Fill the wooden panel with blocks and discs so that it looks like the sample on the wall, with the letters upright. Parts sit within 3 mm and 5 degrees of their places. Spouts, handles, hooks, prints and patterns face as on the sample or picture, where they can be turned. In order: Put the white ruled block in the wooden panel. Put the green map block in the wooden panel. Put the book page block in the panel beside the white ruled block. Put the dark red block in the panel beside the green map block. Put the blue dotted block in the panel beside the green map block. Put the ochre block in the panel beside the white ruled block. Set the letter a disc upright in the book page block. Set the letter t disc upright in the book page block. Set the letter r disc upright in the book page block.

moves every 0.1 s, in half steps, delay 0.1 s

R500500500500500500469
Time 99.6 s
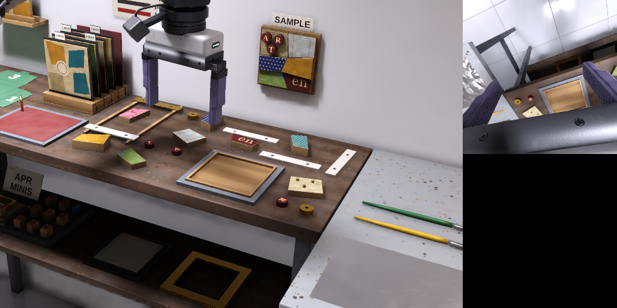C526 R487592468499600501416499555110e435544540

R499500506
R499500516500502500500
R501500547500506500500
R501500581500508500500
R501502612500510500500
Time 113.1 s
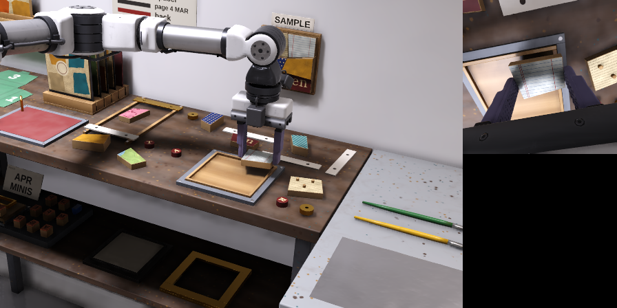C526 R521642527500600500592500461061e433583546

R502514500
R502510500
R504506501
R502504502
R502506502
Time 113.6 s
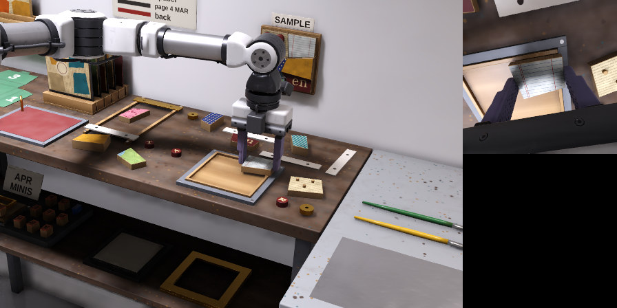C526 R522645527500600500592500461061e433585546

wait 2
R500502500
R500498500
R500490500
R500480500
R500474500
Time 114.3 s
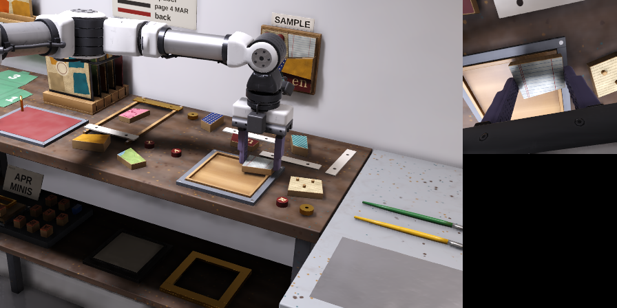C526 R522644527500600500592500461061e433584546

R500476500
R500482500
R500488500
R500492500
hold
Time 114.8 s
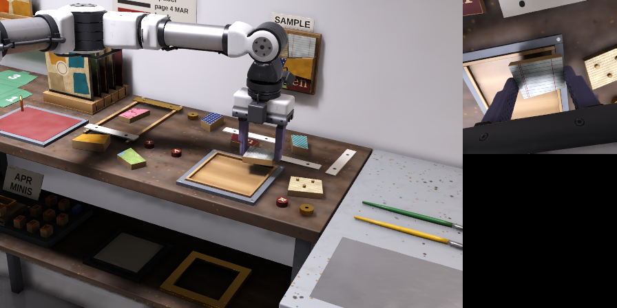C526 R522639527500600500592500461061e433582546

hold
hold
R498504498
R498506498
R498512498
R498514500
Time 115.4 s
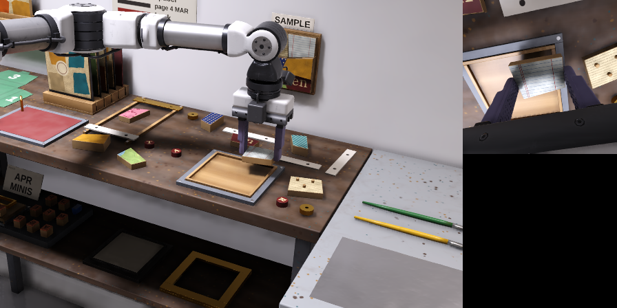C526 R522639527500600500592500461061e433582546

R498518500
R500520500
R502518500
R502516500
R502510502
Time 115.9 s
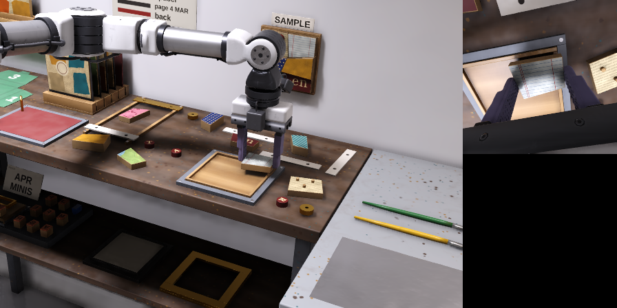C526 R521644527500600500592500461061e433584546

R502508502
R502504502
R502506502
hold
R502508500
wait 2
R500502500
R500496500
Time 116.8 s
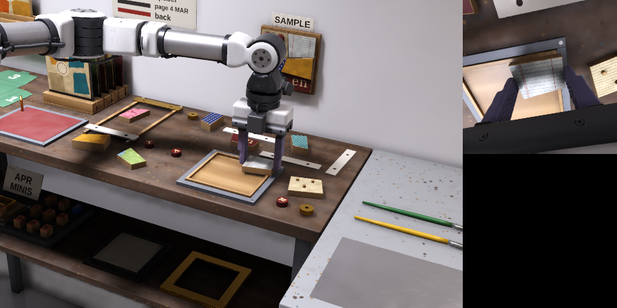C526 R522645527500600500592500461061e433584546

R498488500
R496480501
R490480502
R487486505
R487492505
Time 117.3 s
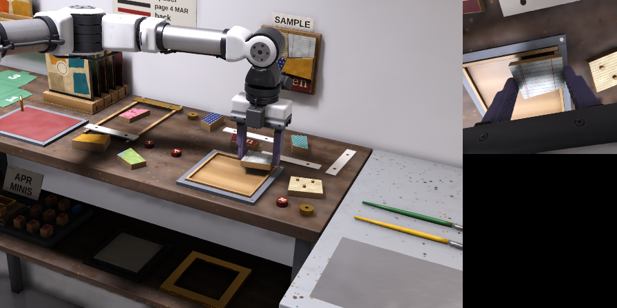C526 R521642527500600500592500461061e432583546

R491494504
R494498501
hold
hold
hold
R500502500
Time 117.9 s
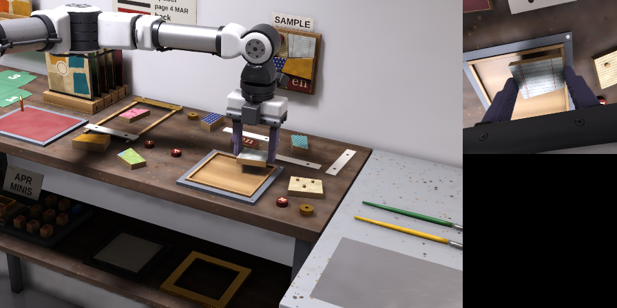C526 R519641528500600500592500461061e430582548

R500504500
R500508500
R500512500
R500514500
R500514500
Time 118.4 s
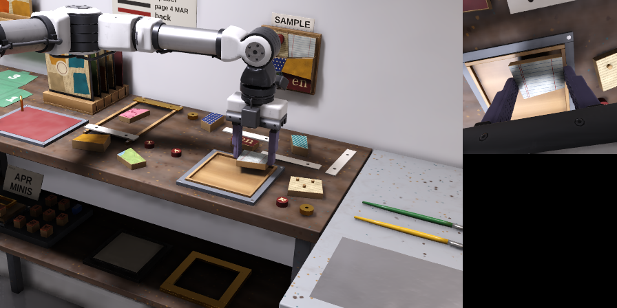C526 R519643528500600500592500461061e430583548

R500512500
R500510500
R502508502
R504506501
R504506501
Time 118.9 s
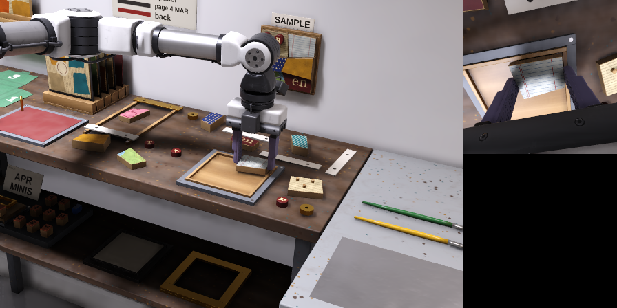C526 R519645528500600500592500461061e430585547

R502506500
hold
hold
R500502500500500500510
R500502500500500500506
hold
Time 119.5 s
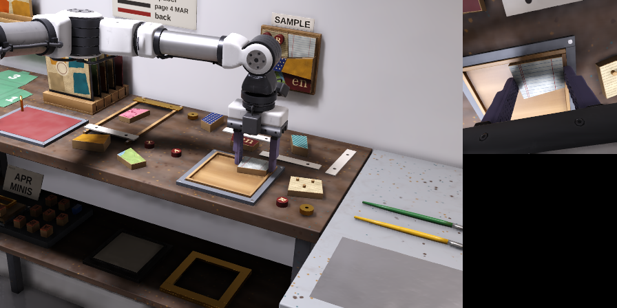C526 R519646528500600500592500461061e431585547

hold
R500494500
R500484500
R492468502500496500485
R478452502500490500500e480486514
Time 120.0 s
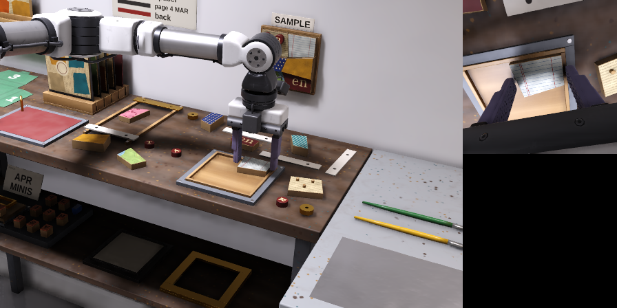C526 R519644528500600500592500461061e431584547

R448450506500476500500
R412468509500460500500
R385488514500446500500
R368498513498438502500
R364502514498436502500
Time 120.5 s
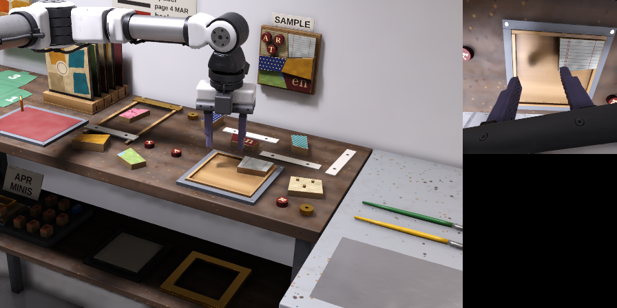C526 R501636530501600501600499491052e417583555

R362502514498434502500e371524527
R362504514498434502500
R362502514498436502500
R378512511498444502500
R406526508498454502500
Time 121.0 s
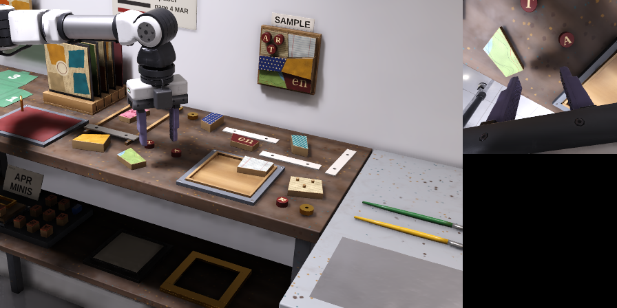C526 R467636533501600501589499545052e384587561

R440536505498470502500
R472532503
R490522502500496500500
hold
hold
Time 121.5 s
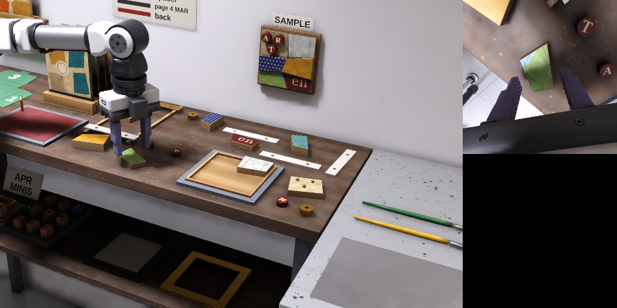C526 R456643534500600500580500560052e370592559

hold
R502506500
R504514497
R502520498
R502520498500500500460
R500516500500500500460
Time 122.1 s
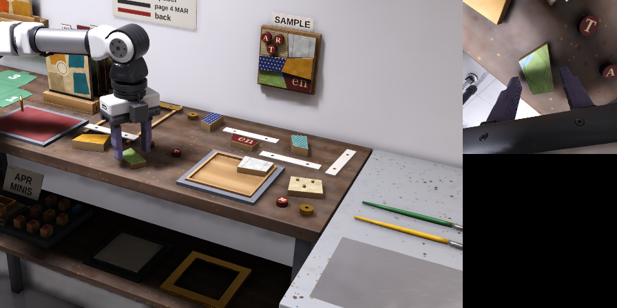C526 R457645534500600500580500560052e370593558

R500510500500500500460
hold
R500500500500500500460
R500500500500500500490
R500500500500500500490
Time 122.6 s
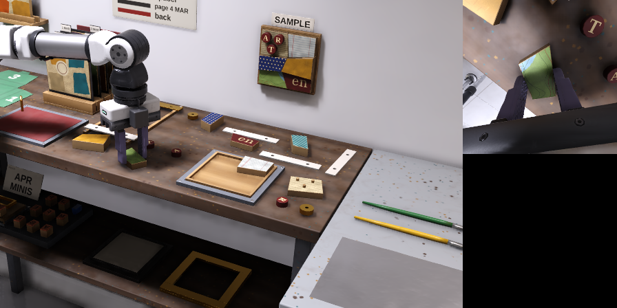C526 R457647533500600500580500560036e370594558

R500500500500500500490
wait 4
R500490500
R500476500500502500500
R504454497500508500500
R509442494500518500500e518472509
R520450490500540500500e532476508
R532472486500560500500
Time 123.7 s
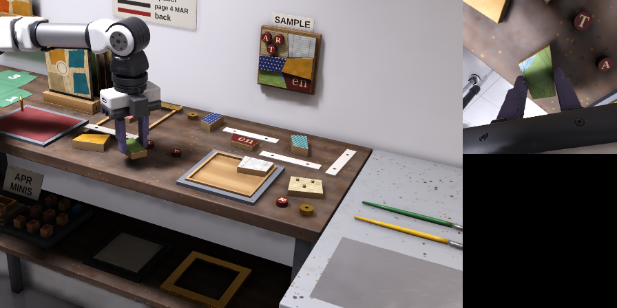C526 R457640533500600500583500556036e371590559

R541490482500576500500
R545498481502582500500
R545500481502586500500
R545500479502586500500
R545500479500586498500
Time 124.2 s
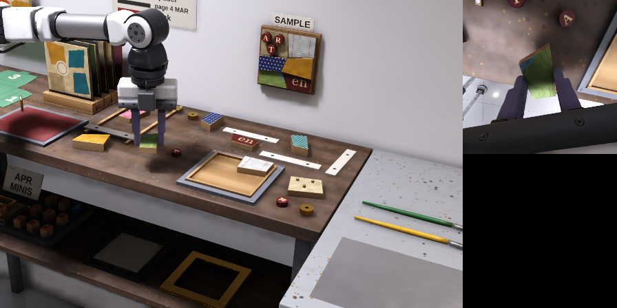C526 R467636529500600500600500496036e383586561

R545500479500586498500
R543500481500586498500e548496495
R545500479502586500500e550496494
R545498479502586500500
R545498479502586498500
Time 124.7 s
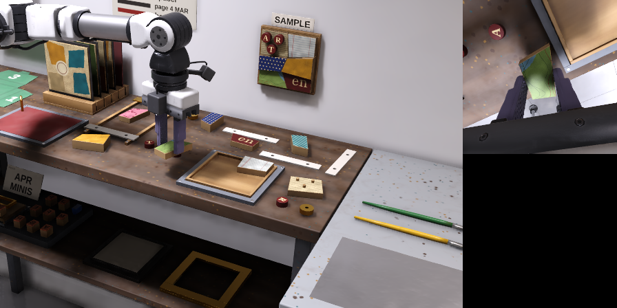C526 R478636524500600500571500429036e396583560

R545498481500586498500
R545500481500586500500
R545500479500586500500
R543502480502584498500
R537504483502572498500
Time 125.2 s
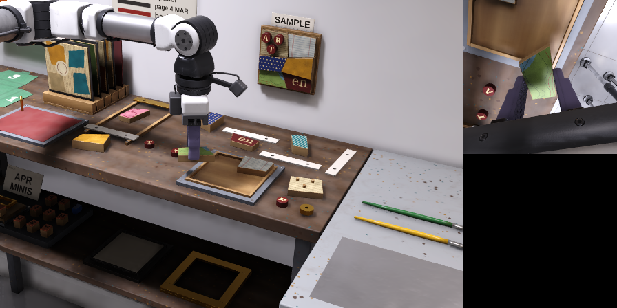C526 R490636519500600500504500400036e408580558

R530508488500558500500
R519514492500536500500
R507518497
hold
R500504500500500500500
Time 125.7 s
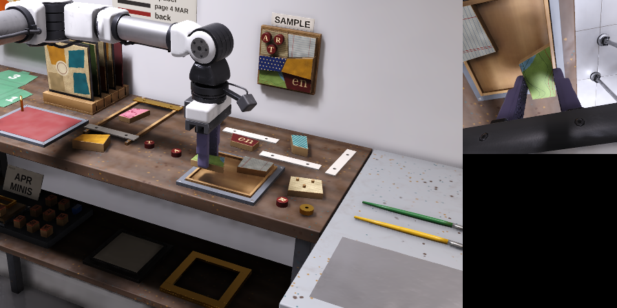C526 R496639516500600500462500407036e414580556

hold
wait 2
R500504500
R498506500500498500500
R498512500
R500516500
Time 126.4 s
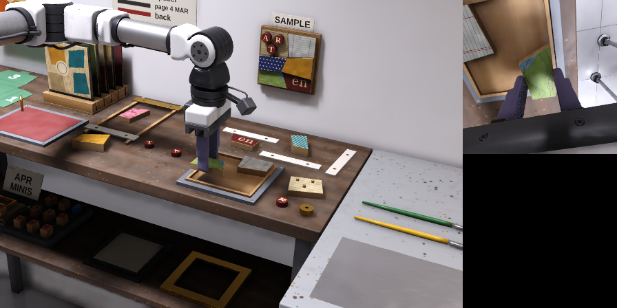C526 R496640516500600500463500407036e414581556

R500520500e500518498
R500520500
R500518500
R500514502
R498510500
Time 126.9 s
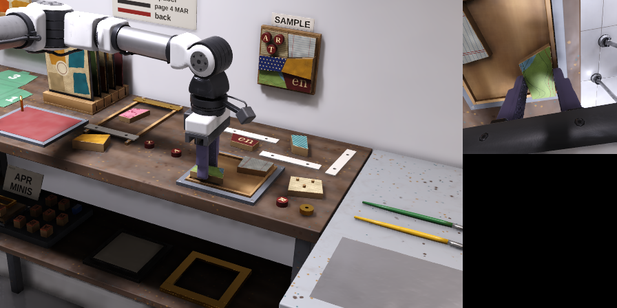C526 R496644516500600500463500407036e414584556

R496506499
R496506499
R498506498
R500504500
hold
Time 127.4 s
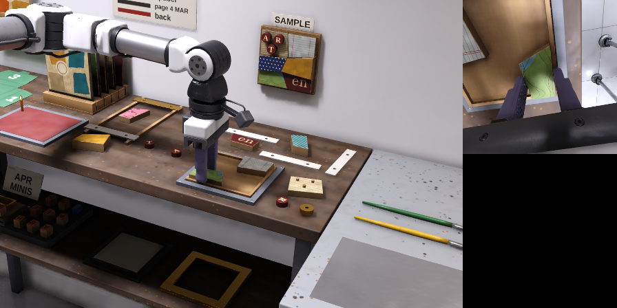C526 R495646516500600500463500407036e414585556

hold
R500502500500500500510
R500502500500500500506
hold
hold
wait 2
